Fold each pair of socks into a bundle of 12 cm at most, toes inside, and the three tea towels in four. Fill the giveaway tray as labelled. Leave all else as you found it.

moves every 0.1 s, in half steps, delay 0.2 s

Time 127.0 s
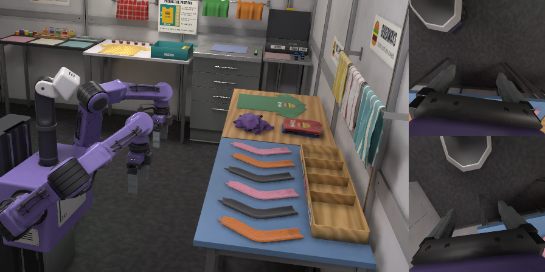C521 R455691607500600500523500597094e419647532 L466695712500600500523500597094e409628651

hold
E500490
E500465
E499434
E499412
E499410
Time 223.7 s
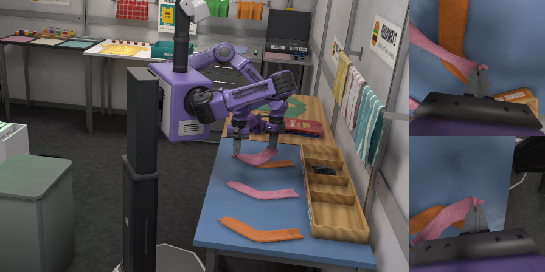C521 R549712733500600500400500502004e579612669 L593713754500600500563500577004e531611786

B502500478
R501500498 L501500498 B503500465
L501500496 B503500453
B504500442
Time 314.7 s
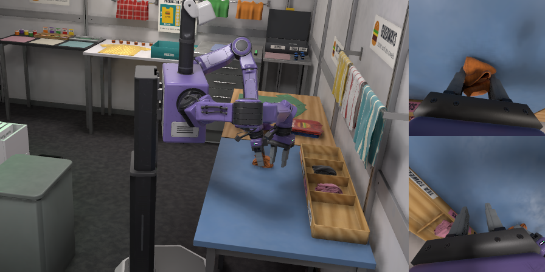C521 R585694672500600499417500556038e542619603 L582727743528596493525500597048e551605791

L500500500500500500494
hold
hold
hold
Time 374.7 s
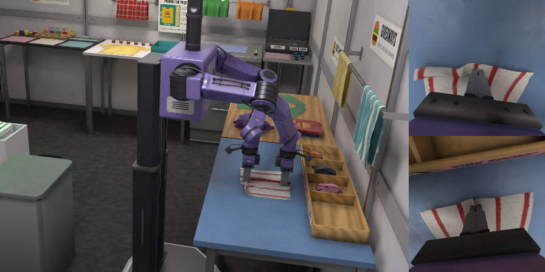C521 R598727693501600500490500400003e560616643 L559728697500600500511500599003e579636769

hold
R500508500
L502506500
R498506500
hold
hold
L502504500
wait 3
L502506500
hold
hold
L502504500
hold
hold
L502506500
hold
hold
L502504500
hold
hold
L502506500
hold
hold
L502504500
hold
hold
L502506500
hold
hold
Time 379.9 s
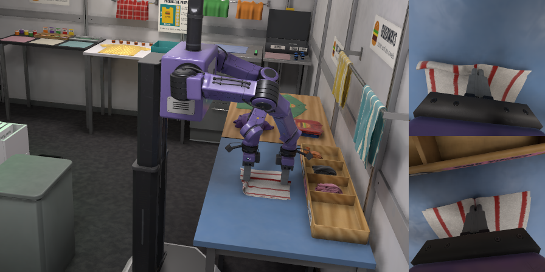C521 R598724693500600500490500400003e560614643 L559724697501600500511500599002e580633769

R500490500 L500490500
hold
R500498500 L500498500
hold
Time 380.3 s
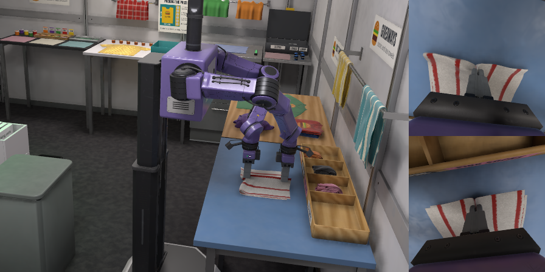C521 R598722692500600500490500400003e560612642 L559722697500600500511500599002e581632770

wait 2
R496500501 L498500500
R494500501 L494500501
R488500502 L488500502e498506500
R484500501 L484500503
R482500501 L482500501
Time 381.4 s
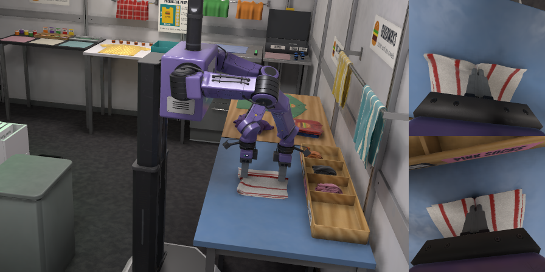C521 R595722693500600500490500400003e560610642 L555722697501600500511500599002e580632769

R490510502 L488508502
R494514501 L494514501
R498516500 L498516500
R500516500 L500516500
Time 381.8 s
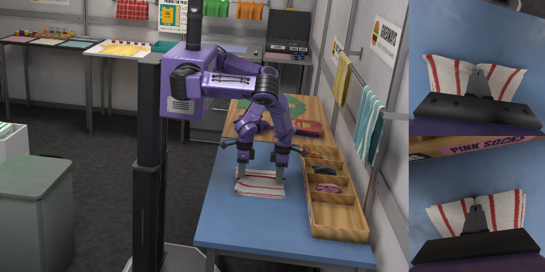C521 R592723693500600500490500400003e560610642 L553723697501600500511500599002e580633768

R500514500 L500514500e496516501
R500510500 L500512500
R500508500 L500508500
L500506500
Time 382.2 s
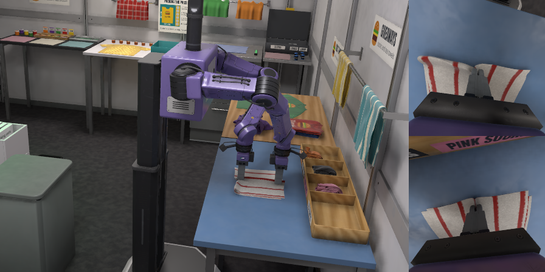C521 R592726693500600500490500400003e560612643 L553726697500600500511500599002e580635768

hold
hold
hold
L500498500500500500540
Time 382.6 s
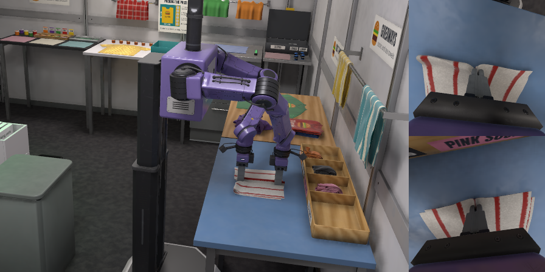C521 R592727693500600500490500400003e560613643 L553727697500600500511500599002e579636768

L498494500
L496490501
L492490502
L490490502
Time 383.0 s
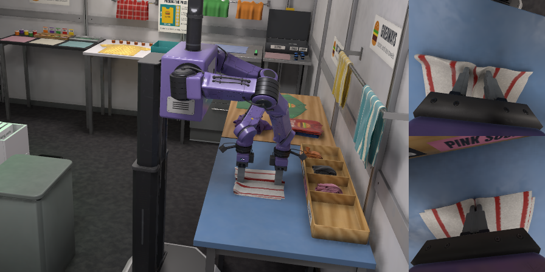C521 R592727693500600500490500400003e560613643 L553726697500600500511500599042e580635768

L486494501
L484496501
L484500501
L488504502
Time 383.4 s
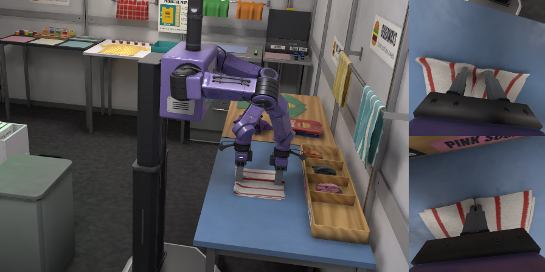C521 R592727693500600500490500400003e560613643 L550725697500600500511500599042e580634768

L492508502
L496508501
L498508500
hold
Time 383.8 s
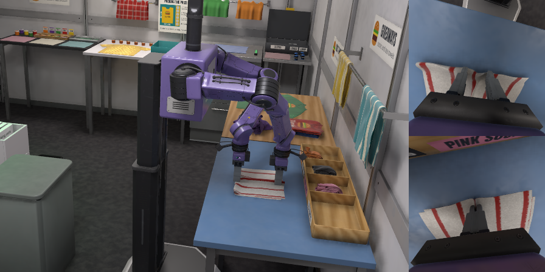C521 R592727693500600500490500400003e560613643 L549725698500600500511500599042e580634767

L500502500
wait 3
L500504500
L500506500
L500506500
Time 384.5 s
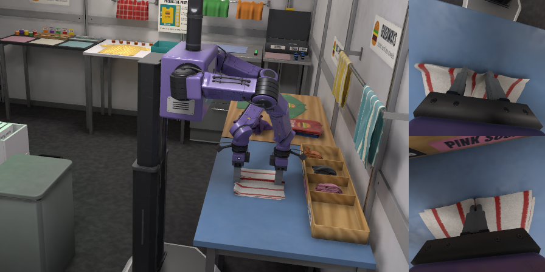C521 R592727693500600500490500400003e560613643 L549726698500600500511500599042e579635767

L500506500
L500506500
L498506500
hold
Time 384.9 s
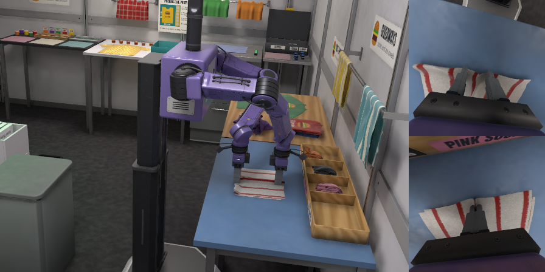C521 R592727693500600500490500400003e560613643 L549727698500600500511500599042e579636767

hold
L500504500
hold
hold
L500504500500500502492
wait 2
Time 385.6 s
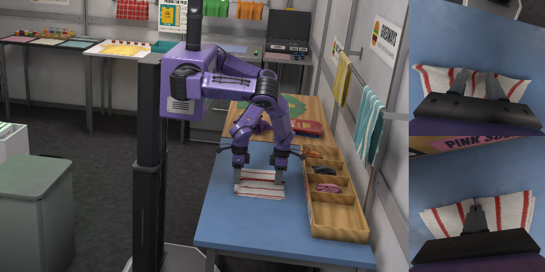C521 R592727693500600500490500400003e560613643 L549728698501600500511500599042e579636766

hold
L498504502500500500494
hold
L500506500500500500494
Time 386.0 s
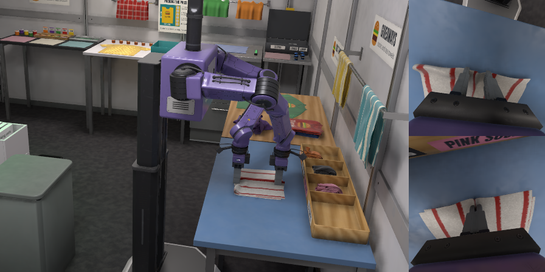C521 R592727693500600500490500400003e560613643 L549728698500600500511500599029e579636766

hold
L500504500500498500494
hold
L500504500500500500493
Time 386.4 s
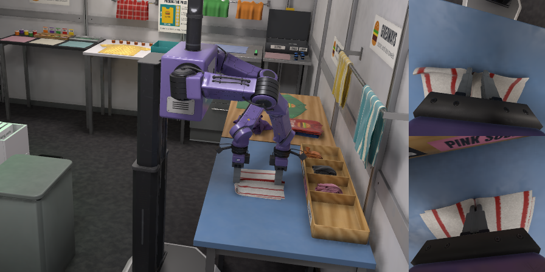C521 R592727693500600500490500400003e560613643 L549728698500600500511500599018e579636766

hold
L500504500500500502494
L500506500500500502494
hold
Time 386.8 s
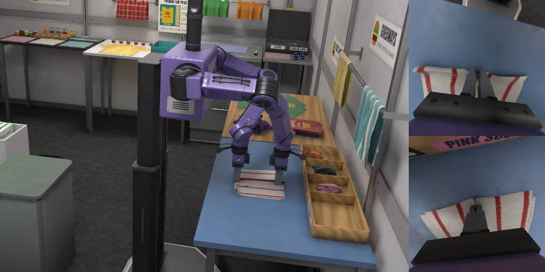C521 R592727693500600500490500400003e560613643 L549728698501600500511500599003e579635766

L500504500
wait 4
L500506500
hold
hold
L500504500
hold
hold
hold
L500506500
hold
hold
L500504500
hold
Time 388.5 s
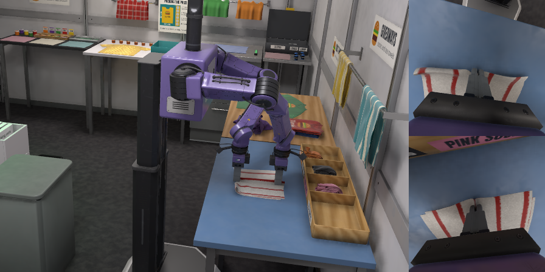C521 R592727693500600500490500400003e560613643 L549728698500600500511500599003e579635766

hold
hold
L500506500
hold
hold
L500504500
hold
hold
hold
L500506500
hold
hold
L500504500
hold
hold
hold
L500506500
hold
hold
L500504500
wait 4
L500506500
hold
hold
L500504500
hold
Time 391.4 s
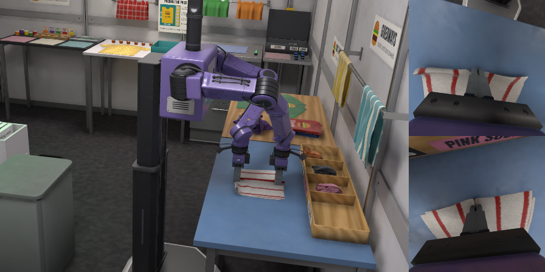C521 R592727693500600500490500400003e560613643 L549728698500600500511500599003e579635766

hold
hold
hold
L500506500
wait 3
L500496500500500500497
L498490500
L498478500
L498468500500500500504
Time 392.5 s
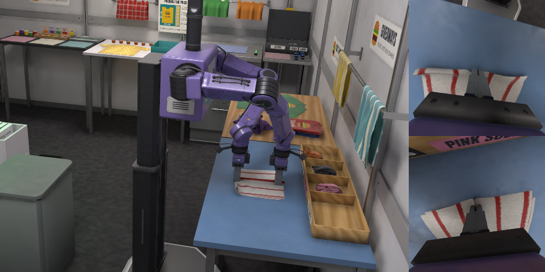C521 R592727693500600500490500400003e560613643 L549727698500600500510500599002e579635766

L500462502
L502462502e505482507
L504462499
L506464499
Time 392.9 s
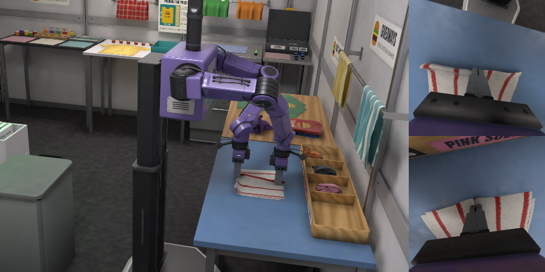C521 R592727693500600500490500400003e560613643 L549721698500600500511500599002e581630767

L506466499
L506470499
L506476499
L504482499
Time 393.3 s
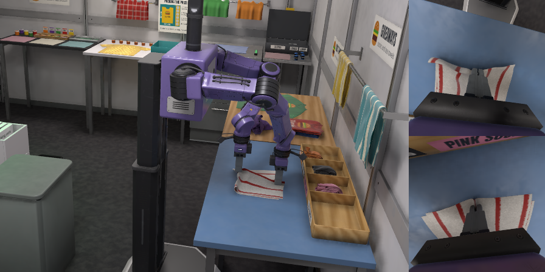C521 R592727693500600500490500400003e560613643 L550715698500600500510500599002e581628768

hold
hold
L500498500
hold
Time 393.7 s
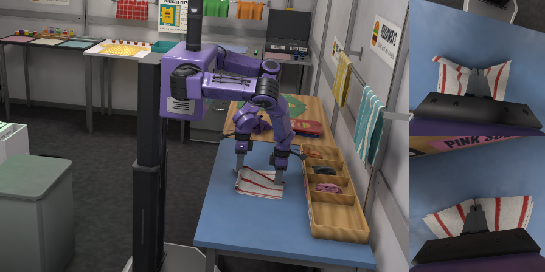C521 R592727693500600500490500400003e560613643 L551712698500600500510500599002e582625768

hold
R500500500502500500527
R502498500502500500540 L502498502
R500496500500500500538
R500494500500500500511 L502498500
R498490500500500502500 L500494500
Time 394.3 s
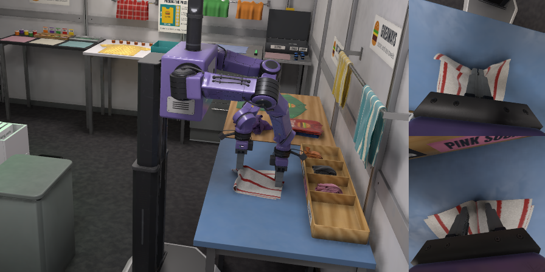C521 R592726693500600501490501401046e560613642 L551712698500600500510500599002e582625768

R496484501501500506500 L500488500
R492476502502500512500 L502480500e501494504
R488470502501500516500 L502474500
R486468503501500518500 L502470500
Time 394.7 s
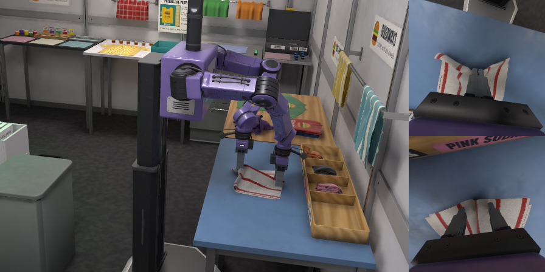C521 R592724693497600501490501401050e560612641 L551710698500600500510500599002e582624769

R486470503501500518500 L500468500
R484474503501500518500 L502468500
R482478501501500518500 L502468500
R480482504501500516500 L502472500
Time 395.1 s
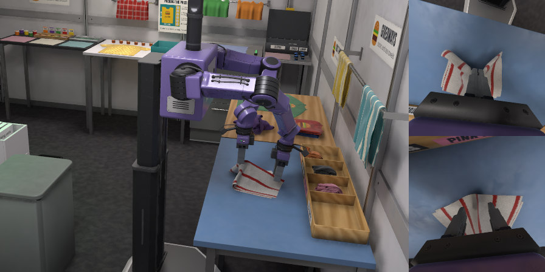C521 R589718693486599502490500401050e559610640 L551705698500600500510500599002e583620769

R482484503503500516500 L500474500e501492504
R484490503502500512500 L500480500e501496504
R488494500502500510500 L500486500e500496502
hold
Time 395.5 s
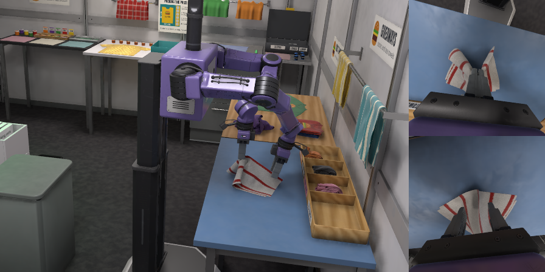C521 R586716694478597503490500401050e559610639 L551701698500600500511500599002e583618770

R498498500
hold
hold
hold
L500498500
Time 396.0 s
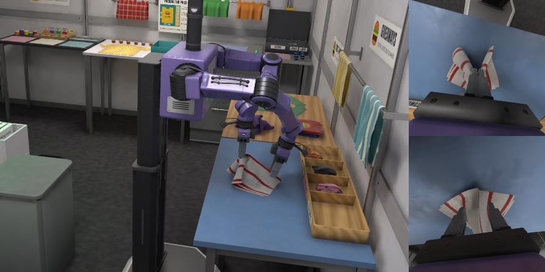C521 R585715694475597503490501401050e559611639 L552699698500600500510500599002e583617770

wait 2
R496506501
R492512502
R489520504498500498500
R487526505
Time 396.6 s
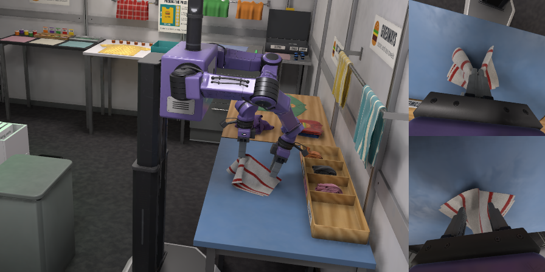C521 R585716694475597503490501401050e559611639 L552699697500600500510500599002e583617770

R485530505497500496500
R485532505499500496500
R489530504499500494500
R491528504
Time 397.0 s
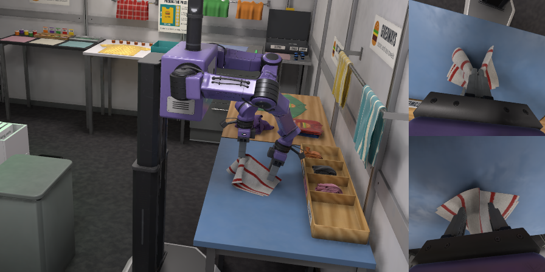C521 R582721695476597502490499401050e560613641 L552699698500600500510500599002e583617770

R492522502499500496500
R494516501499500496500
hold
hold
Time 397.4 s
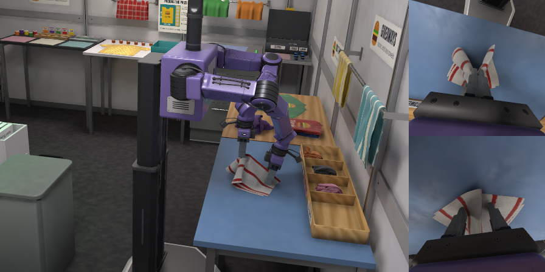C521 R581725695478598502490499401050e560615642 L552699697500600500510500599002e583617770

R500500500
R500500500500500500493
hold
R500502500
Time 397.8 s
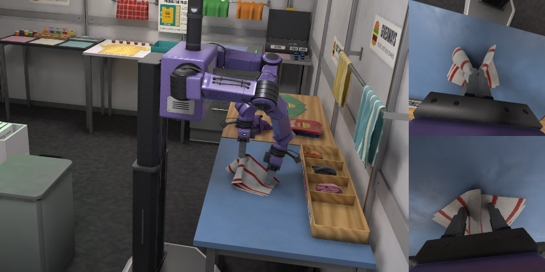C521 R581726695479598501490499401048e560615642 L552699697500600500510500599002e583617770

R500502500500500500496
hold
hold
R500500500500500500493
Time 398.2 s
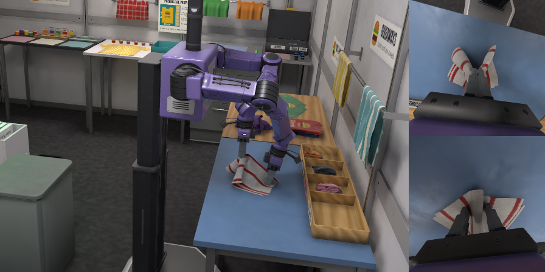C521 R581726695479598501490499401039e560615642 L552699698500600500510500599002e583617770

hold
R500500500500500500497
hold
R500500500500500500493
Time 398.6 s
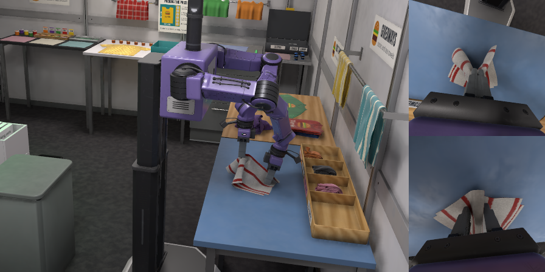C521 R581726695479598501490499401029e560615642 L552699697500600500510500599002e583617770

hold
R500500500500500500497
hold
R500500500500500500493
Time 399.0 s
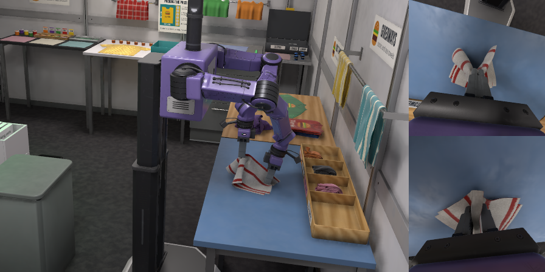C521 R581726695479598501490499401019e560615642 L552699697500600500510500599002e583617770

hold
R500500500500500500496
hold
R500500500500500500497
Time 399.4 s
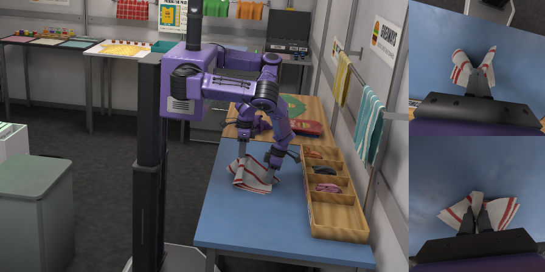C521 R581726695479598501490499401008e560615642 L552699698500600500510500599002e583617770

hold
hold
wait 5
R504492499502500498500e498498490 L500496500
R507482497501500494500e498492488 L500492500
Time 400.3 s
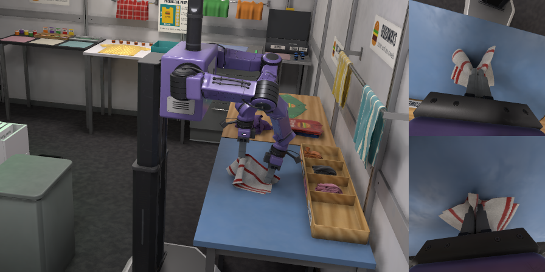C521 R581726695479598502490499401007e560615642 L552699697500600500510500599002e583617770

R513468495500500492500e495474485 L500484500
R519458494500500490500 L500480500
R519452494500500488500 L500476500
R518450497498500488500 L500476500
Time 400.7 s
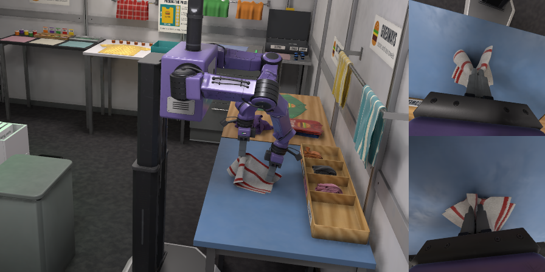C521 R583722695483598502490500401007e559613640 L552697697500600500510500599002e583616770

R516448497498500488500 L498476500
R516448497498500488500 L498476500
R514448497500500488500 L500476500
R510448498500500490500 L500476500
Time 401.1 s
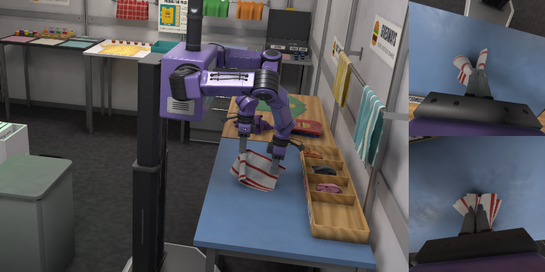C521 R586712694491600501490500401007e558603639 L552693698500600500510500599002e583612771

R508448498498500490500e488462488 L500476500
R508446498498500490500 L498474500e502490508
R506446499498500492500 L500476500
R504446499498500492500 L498476500
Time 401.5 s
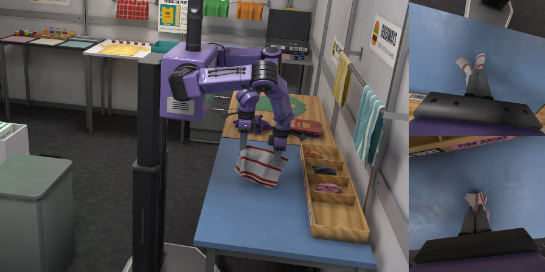C521 R588703694498600501490500401007e556595637 L552688697500600500510500599002e583609772

R502448500499500494500 L500476500
R502448500499500494500 L500476500
R502452500499500496500 L500478500
R502456500499500496500 L500482500
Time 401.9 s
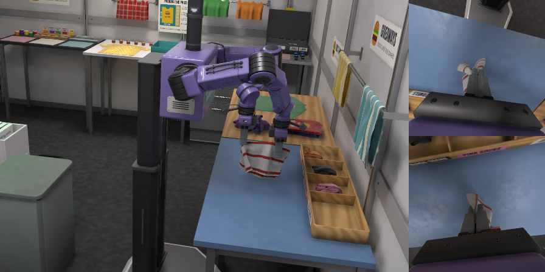C521 R588694694502600500490500401007e554590636 L552684698500600500510500599002e583608772

R502466500 L500486500
R500476500500500498500 L500490500
R502486500
L498496500
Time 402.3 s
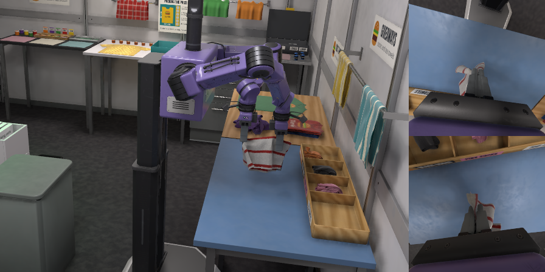C521 R589686694505600500490500401007e550584634 L552681698500600500510500599002e583605772

hold
hold
hold
hold
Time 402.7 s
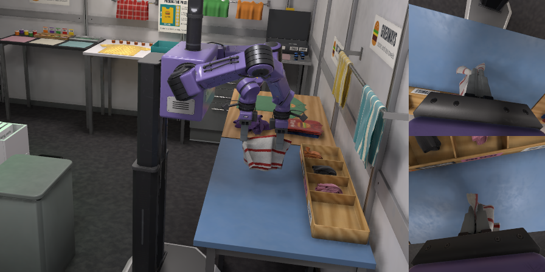C521 R589686694505600500490500401007e550583634 L552681698500600500510500599002e582604772

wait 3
R506498497502504500500 L506500501500504500500
R511498492502510498500 L513500504502510500500
R519498484504518497500 L523500506504518499500e502510510
R524498477504522497500 L530500508504524499500e503514514
R528498474506526499500 L536498509506526499500e503514514
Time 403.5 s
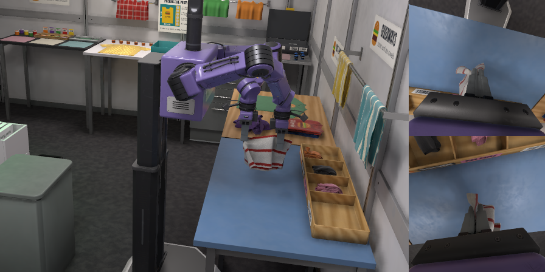C521 R590686693506600500488501401007e550583634 L553681698501600501513499599002e583605773

R528498474506528497500 L536498509506528497500
R528498474506528497500 L538498509506528497500
R528496474504526497500 L538498509506528497500
R526496475504526497500 L538498509506526497500
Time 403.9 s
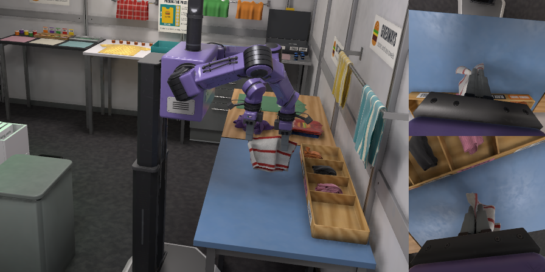C521 R595685688508600503471505405007e549583631 L559680699502600504530496595002e583607776

R524498477504526497500e496502489 L538498509506526497500
R524498477505528495500e495502487 L540498509503526495500e502512512
R524498477505528495500 L542498506503528495500e502516510
R522498477503528495500 L542498506503528495500
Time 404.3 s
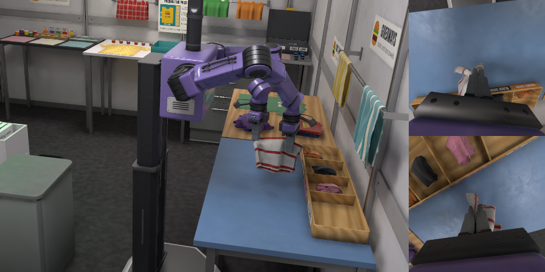C521 R600685684510599504456508411007e548584629 L566680701504600506545492589002e583608778

R522498477503526495500 L542500506505528495500
R522498477503526495500 L542500508505528495500
R522496477503526495500 L544498506503528495500
R520498478503528495500 L546498505503528495500e500512512
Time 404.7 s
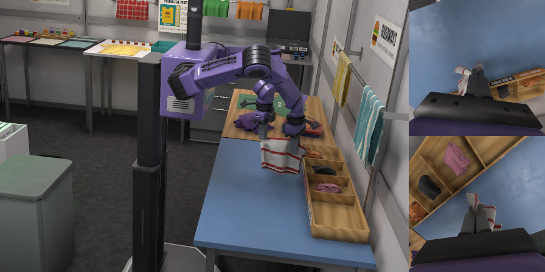C521 R604685680513599504441511420007e547583628 L574680702508599507560489579002e583609780

R519498480503528495500 L545498504503526495500e501514514
R519498482503528493500 L546498505503526495500e500514512
R519496480503528493500 L545496504503526493500e500510512
R519498480501526494500 L545498504503528493500e500510512
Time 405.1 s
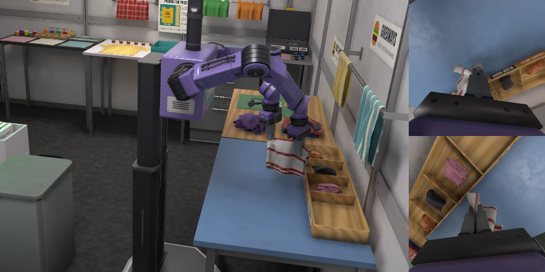C521 R608684676517598504429515431007e547582628 L582680703512599508572486568002e583612782

R519496482501526496500 L547498501503528493500e500512512
R517496482501526496500 L547498501503528493500e502516508
R517496482503528495500 L549498501501526494500
R517498484501528494500 L549498501501526494500
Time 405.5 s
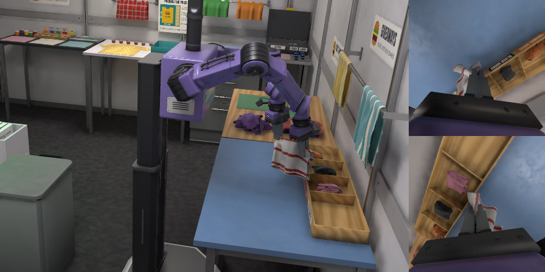C521 R611684673521598502419518444007e546581630 L590679704517598507582482554002e583614783

R515498485501528494500 L549498501501528494500
R516498487501526494500 L549498499501528494500
R515498485501526494500 L547498499501528494500e499516506
R514498487501524494500 L544498498501524494500e499520504
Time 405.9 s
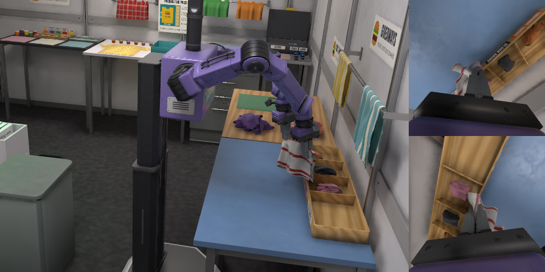C521 R614683670524597499411522459007e546579632 L599679704521598505589479539002e583616785

R512498488499522494500 L540500498501522496500e499518504
R509498492499518496500 L532498498499516496500
R507498495500512498500 L522500500499512496500
L512498500500508498500
